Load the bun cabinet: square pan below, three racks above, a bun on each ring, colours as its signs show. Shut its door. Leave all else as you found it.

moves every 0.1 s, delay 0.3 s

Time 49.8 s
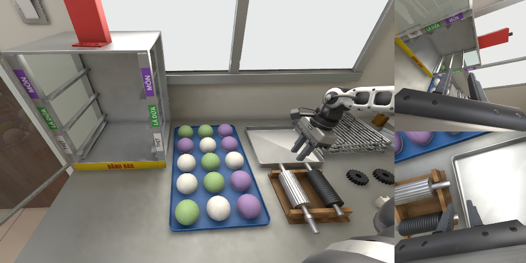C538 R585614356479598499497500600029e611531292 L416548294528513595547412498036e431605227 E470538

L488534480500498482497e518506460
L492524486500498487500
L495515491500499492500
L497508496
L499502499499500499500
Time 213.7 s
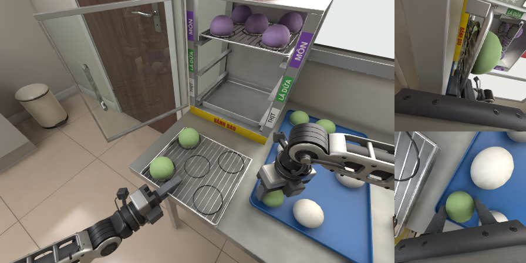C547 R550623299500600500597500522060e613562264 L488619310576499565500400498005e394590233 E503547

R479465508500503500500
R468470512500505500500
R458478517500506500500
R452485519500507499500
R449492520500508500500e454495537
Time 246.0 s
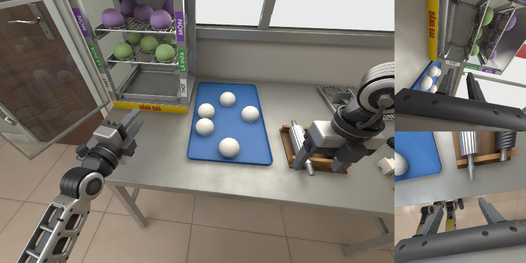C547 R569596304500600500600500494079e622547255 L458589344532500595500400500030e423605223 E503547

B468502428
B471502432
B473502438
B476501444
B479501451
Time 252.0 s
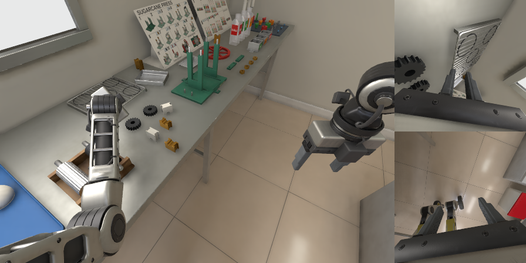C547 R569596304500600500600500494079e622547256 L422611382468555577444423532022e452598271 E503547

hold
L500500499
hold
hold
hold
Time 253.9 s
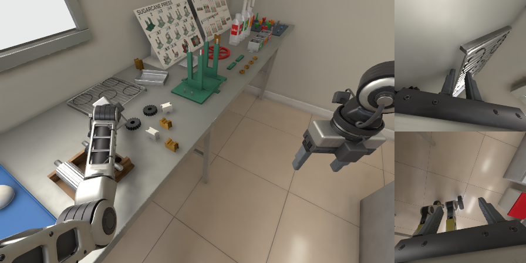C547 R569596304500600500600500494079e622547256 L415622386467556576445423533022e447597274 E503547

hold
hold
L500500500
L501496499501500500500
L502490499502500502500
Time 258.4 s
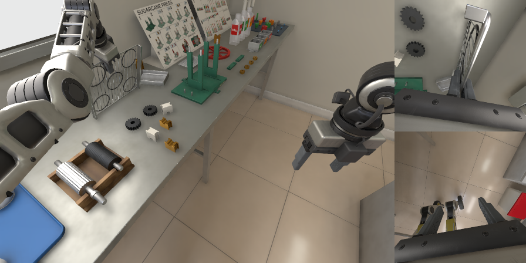C547 R569596304500600500600500494079e622547256 L421583398484591539419466547005e441548307 E503547

L509493496513506518500
L510495495514507518500
L512497492513509516500
L516498486513510514500
L520499479512513510500e499542465
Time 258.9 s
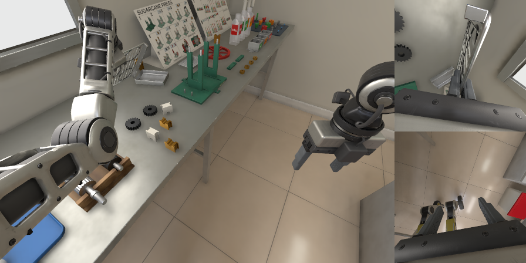C547 R569596304500600500600500494079e622547256 L424579396466576556435438544005e449567300 E503547

L523501471511516506500e495541460
L524502466511517504500e494538456
L526503463511518503500e492534453
L527503461510519502500e488530452
L528503461510519502500e484525451
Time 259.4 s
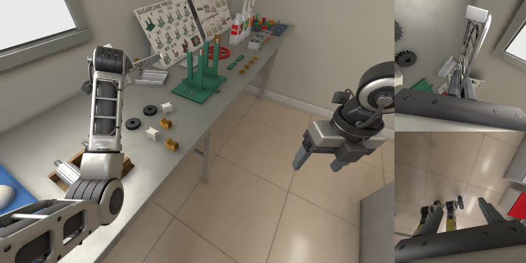C547 R569596304500600500600500494079e622547256 L435579385470550581462416538005e450590283 E503547

L528503461510519502500e480519450
L528503460510519501500e476514449
L528503459510519501500e471509450
L528504459511520501500
L528504459511520502500
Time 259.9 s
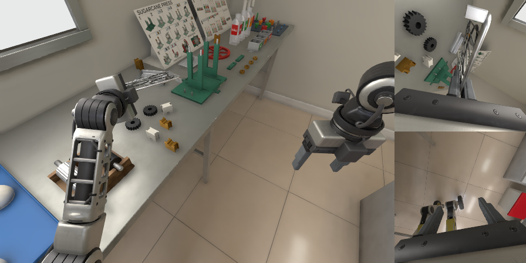C547 R569596304500600500600500494079e622547256 L451581363501533594479408533005e443605256 E503547

L528503458510519502500
L528503458510519501500
L528504458510520501500
L527504457510519501500
L527504457510519501500
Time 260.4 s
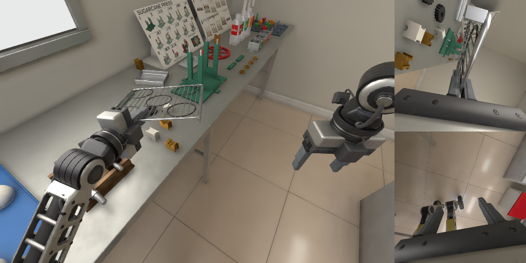C547 R569596304500600500600500494079e622547256 L467584340536516592491402520005e424606230 E503547

L525504460510518501500
L521504465508516501500
L516503473506512501500
L511502482505508501500
L506501491503505500500
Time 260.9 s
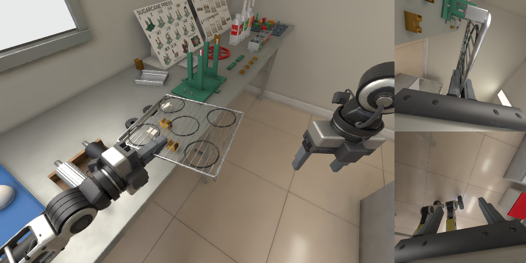C547 R569596304500600500600500494079e622547256 L481586316566502575498400504005e400593220 E503547

L502500497502502500500
hold
hold
B499500501
L500499501501500499500 B497500506
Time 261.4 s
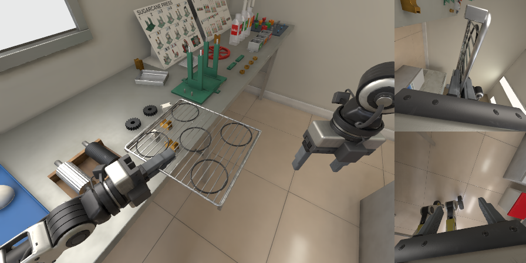C547 R569596304500600500600500494079e622547256 L486587309574499567500400499005e392587222 E503547

B492500514
B487500525
L499499499 B482499535
R499500500 B477499545
B473499553
B469498561
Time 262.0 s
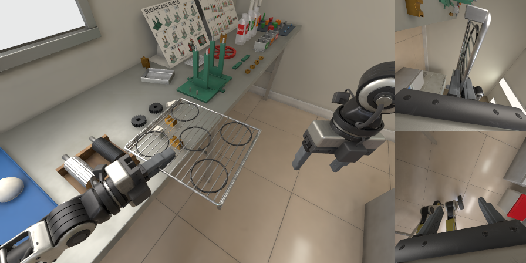C547 R569596304500600500600500494079e622547256 L486587309574499567500400499005e392587222 E503547

B466498567
L500499499 B463498572
R499499500 B462497575
B461497578
B460497579
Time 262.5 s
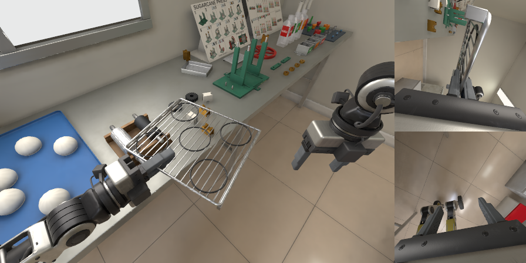C547 R569596304500600500600500494079e622547256 L485587309574499567500400499005e392587222 E503547

B460497578
B461497576
B463497573
B466498569
B469498562
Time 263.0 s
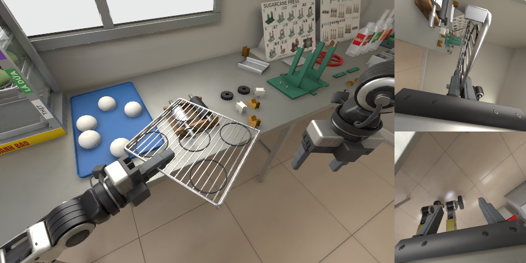C547 R569596304500600500600500494079e622548256 L485587309574499567500400499005e392587222 E503547

B472499555
R501500500 B476499547
R501500500 B481499538
L501499501 B486499528
R501501500 B491500518
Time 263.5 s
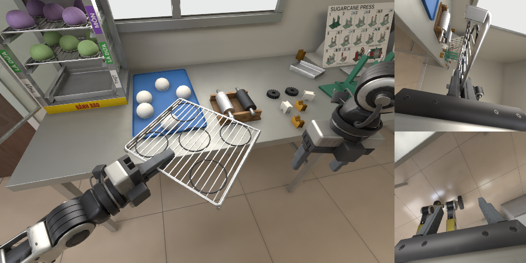C547 R569596304500600500600500494079e622547256 L485587309574499567500400498005e392587222 E503547

R501501499 L501499500
hold
hold
hold
R500499500 L500499500
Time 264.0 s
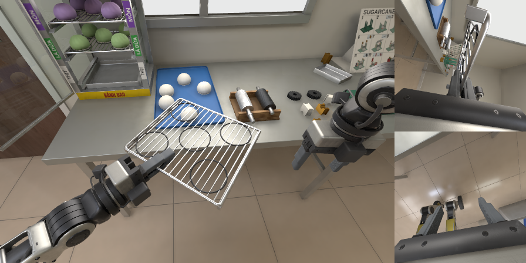C547 R569596304500600500600500494079e622547256 L486587309574499567499400498005e393587223 E503547

hold
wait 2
B502500502
B508500511
B517500523
L499500501 B527501536
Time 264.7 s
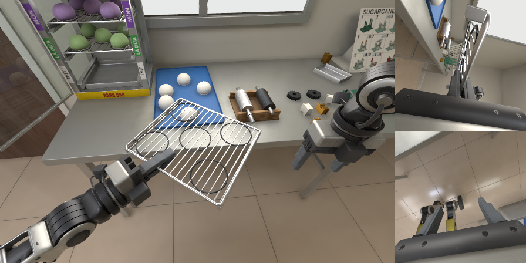C547 R569596304500600500600500494079e622547256 L486587309574499567500400499005e392587223 E503547

B535502548
R499500501 B542502557
R499500501 B548503565
B552503571
B554504574
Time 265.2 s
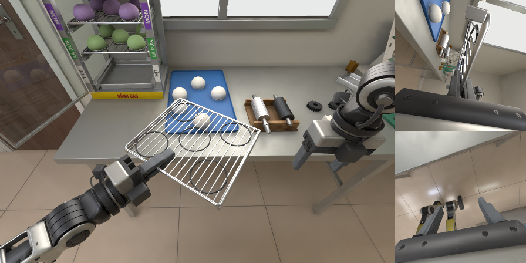C547 R569596304500600500600500494079e622547256 L485587309574499567500400498005e392587223 E503547

R499500500 B555504575
B554504574
B551503570
B547503564
B542502557
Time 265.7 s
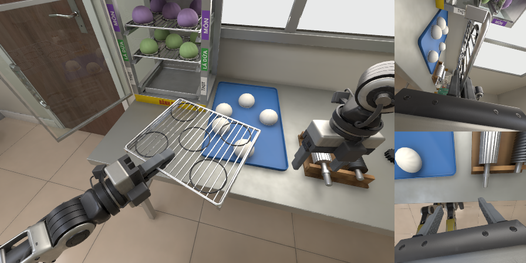C547 R569596304500600500600500494079e622547256 L485587309574499567500400498005e392587222 E503547

B534502547
B526501536
R501499498 B517500523
B508500511
L501499499
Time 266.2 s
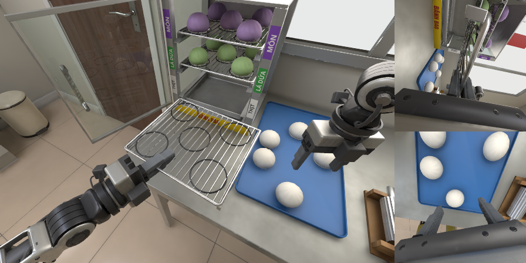C547 R569596304500600499600500494079e622547256 L485587309574499567500400499005e392587222 E503547

hold
R500500499
hold
hold
R497504504501497500500 L500504500
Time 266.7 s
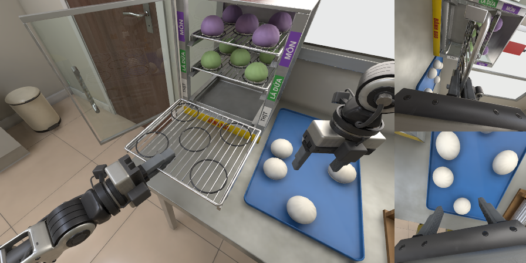C547 R569596304500600500600500494079e622547256 L486587309574499567500400498005e392587223 E503547

R494508510503492500500 L499509500
R488515517505486501500 L498516500
R484520523507482502500 L498522500
R482523526509480502500 L498529500
R483522525509480501500 L497534500
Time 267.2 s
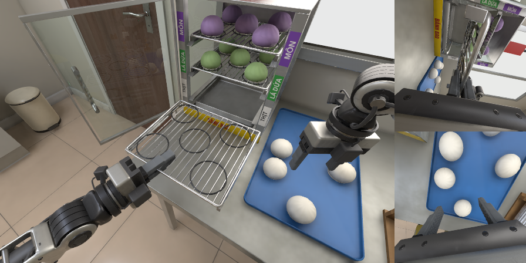C547 R568598306500600502600500500079e621548257 L485589309574498567499400498005e392587223 E503547

R487517519507484501500 L496536500500499500500
R491510513504490501500 L497535500
R496505506502495500500 L498530499
L498525500501500499500
L498518500
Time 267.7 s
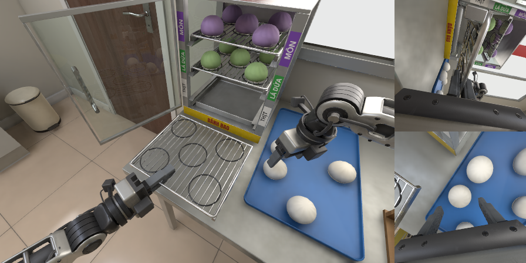C547 R559609319494599514594500534079e617555263 L484606309574498567499400498005e393587224 E503547

L499511500
L500505500
hold
hold
hold
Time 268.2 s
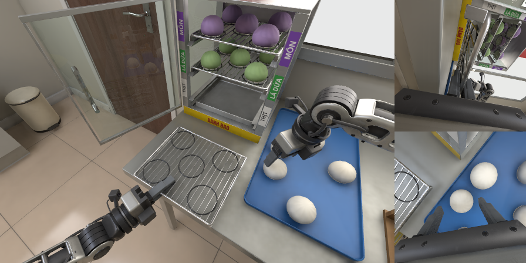C547 R558610320494599516593500538079e616555264 L483619309574498567499400498005e395590226 E503547

hold
R500506500
R500514500
R499523500
R499528500
R500525500500501501500
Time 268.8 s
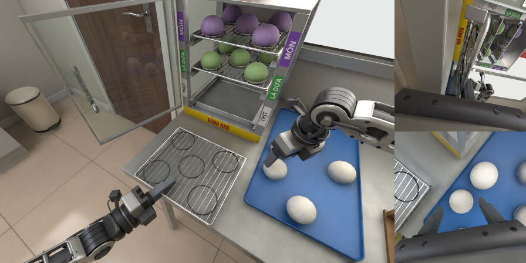C547 R558612320494599516593500538079e616556264 L483619309574498567499400498005e395590226 E503547

R501517500
R500509500
hold
hold
R500499500500500500491
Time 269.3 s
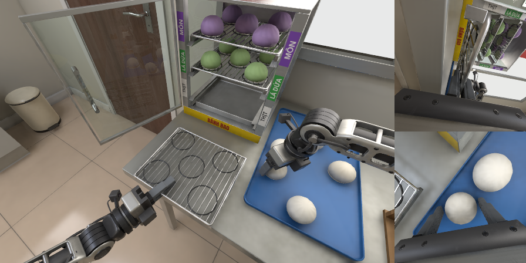C547 R558624320493599516593501537079e614560263 L483619309574498567499400498005e395590226 E503547

hold
hold
hold
R500500500500500500496
hold
R500500500500500500496
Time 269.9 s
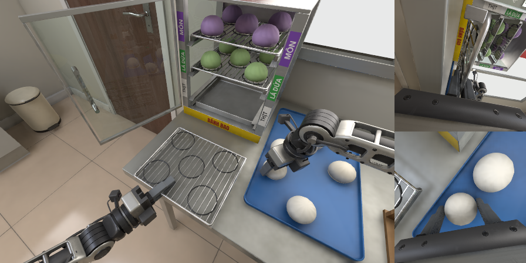C547 R558624320493598516593501537070e614561263 L483619309574498567499400498005e395590226 E503547

hold
R500500500500500500493
hold
hold
hold
hold
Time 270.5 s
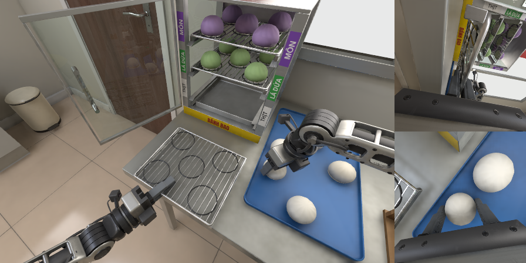C547 R558624320493598516593501537064e614561263 L483619309574498567499400498005e395590226 E503547

hold
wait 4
R500494499
R499485499501499499500
R496474500
R491467500
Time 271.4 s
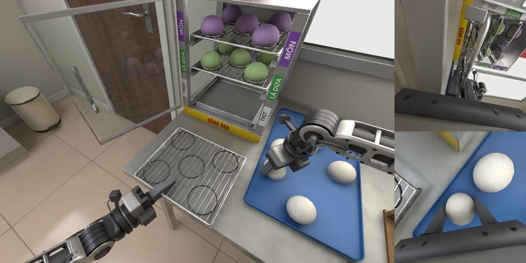C547 R558624320493599516593501537060e614561263 L483619309574498567499400498005e395590226 E503547

R480466499500501500500
R468469498499502500500
R457476497499502500500e477499531
R450484497500502500500
R446491497500502500500
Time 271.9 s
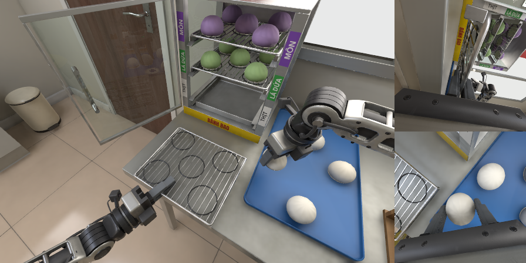C547 R553610320494598517593499537060e614557266 L483619309574498567499400498005e395590226 E503547

R445495497500502500500
R445499497500502500500
R445500496500502500500
R445500496500502500500
R445500496500502501500
